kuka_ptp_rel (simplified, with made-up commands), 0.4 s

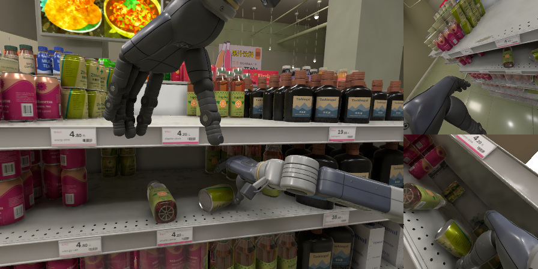R joints 44 21 -64 96 -43 -56 52, 603 -257 74, 53 -37 -76, 75 -21 63, 88, tips 15 -5 124, 21 98 126, 4 98 126, -12 99 121, -28 99 105. L joints 33 93 -65 102 63 -98 61, 508 107 269, 0 0 -100, -100 0 0, 96, tips 15 12 123, 21 -106 124, 4 -106 125, -13 -107 122, -28 -104 102. Torso joints 761. Camera 333 319 299, 52 -84 -13, -85 -53 2

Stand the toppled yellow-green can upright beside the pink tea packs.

R: PTP_REL {A1 1.14, A2 0.28, A3 1.15, A4 0.70, A5 5.21, A6 1.69, A7 -1.22}
R: GRIP(88.0)
